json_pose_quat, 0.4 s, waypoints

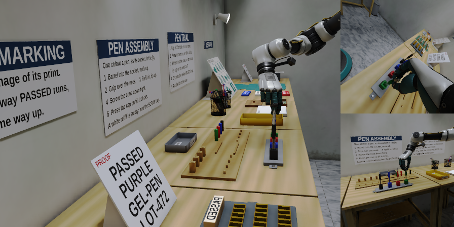R 387 -390 130, 0 0 -100, 65 76 0, 5, tips 15 35 125, 24 55 126, 7 55 126, -10 40 66, -21 39 59. Base. Camera 1478 355 394, -62 -76 -20, -77 64 -5
{"arm": {"position": [0.387, -0.390, 0.130], "rotation": [0.001, 0.346, 0.938, 0.001], "gripper": 0.005, "thumb": [0.015, 0.035, 0.125], "index": [0.024, 0.055, 0.126], "middle": [0.007, 0.055, 0.126], "ring": [-0.010, 0.040, 0.066], "little": [-0.021, 0.039, 0.059]}, "base": [0.000, 0.000, 0.000]}

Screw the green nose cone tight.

{"arm": {"position": [0.386, -0.391, 0.129], "rotation": [0.000, 0.527, 0.850, -0.001], "gripper": 0.000, "thumb": [0.016, 0.049, 0.121], "index": [0.023, 0.052, 0.124], "middle": [0.006, 0.050, 0.123], "ring": [-0.010, 0.040, 0.063], "little": [-0.021, 0.039, 0.057]}}
